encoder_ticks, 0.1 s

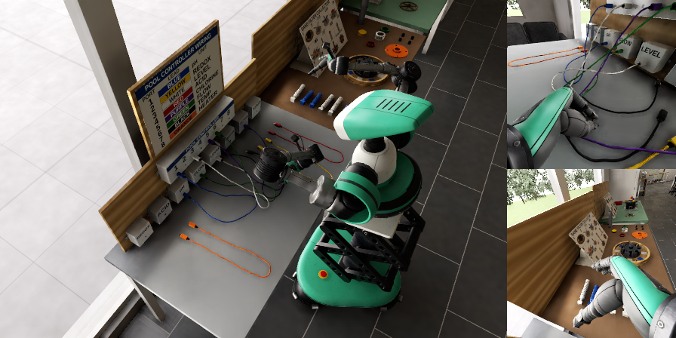R joints 149 86 -111 133 -128 103 -42, 495 -399 263, 70 1 -71, 1 -100 0, 96, tips 15 -12 123, 21 106 124, 4 106 125, -13 107 122, -28 104 102. L joints 122 15 -122 129 -115 103 26, 437 81 24, 59 -11 -80, -18 -98 0, 0, tips 15 -39 125, 17 -50 125, 6 -44 72, -10 -40 64, -22 -39 58. Torso joints 160. Base. Camera -14 975 1353, 32 -52 -79, -85 -53 0
3743,3031,784,3556,588,3217,1575,96,15,-12,123,21,106,124,4,106,125,-13,107,122,-28,104,102,3441,2218,657,3516,739,3221,2345,0,15,-39,125,17,-50,125,6,-44,72,-10,-40,64,-22,-39,58,160,0,0,2048

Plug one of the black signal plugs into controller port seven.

3743,3031,784,3556,588,3217,1574,96,15,-12,123,21,106,124,4,106,125,-13,107,122,-28,104,102,3441,2218,657,3516,739,3221,2346,0,15,-43,122,17,-52,125,6,-44,73,-10,-40,64,-21,-39,58,160,0,0,2048
